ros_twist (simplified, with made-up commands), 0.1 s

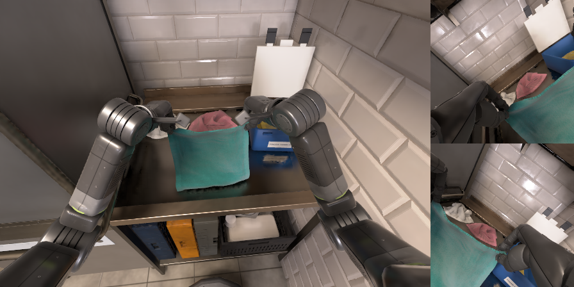R 497 -145 1108, 29 11 -95, 95 12 30, 0, tips 15 39 124, 22 51 126, 7 48 125, -12 47 121, -27 49 109. L 516 85 1098, 29 -10 -95, -95 11 -30, 0, tips 14 -38 125, 22 -51 126, 7 -49 125, -12 -47 122, -27 -49 109. Base. Head -6 46. Camera 73 -8 1475, 69 -7 -72, -10 -100 0

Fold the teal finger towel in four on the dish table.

right_twist: {linear: {x: 0.106, y: -0.003, z: -0.050}, angular: {x: -0.01, y: 0.02, z: 0.00}}
right_gripper: {position: 0.000}
right_thumb: {thumb_x: 0.000, thumb_y: 0.000, thumb_z: 0.000}
right_index: {index_x: 0.000, index_y: 0.000, index_z: 0.000}
right_middle: {middle_x: 0.000, middle_y: 0.000, middle_z: 0.000}
right_ring: {ring_x: 0.000, ring_y: 0.000, ring_z: 0.000}
right_little: {little_x: 0.000, little_y: 0.000, little_z: 0.000}
left_twist: {linear: {x: 0.116, y: -0.008, z: -0.054}, angular: {x: 0.03, y: 0.11, z: -0.01}}
left_gripper: {position: 0.000}
left_thumb: {thumb_x: 0.000, thumb_y: 0.000, thumb_z: 0.000}
left_index: {index_x: 0.000, index_y: 0.000, index_z: 0.000}
left_middle: {middle_x: 0.000, middle_y: 0.000, middle_z: 0.000}
left_ring: {ring_x: 0.000, ring_y: 0.000, ring_z: 0.000}
left_little: {little_x: 0.000, little_y: 0.000, little_z: 0.000}
cmd_vel: {linear: {x: 0.000, y: 0.000}, angular: {z: 0.00}}
head: {pan: 0.00, tilt: 0.00}
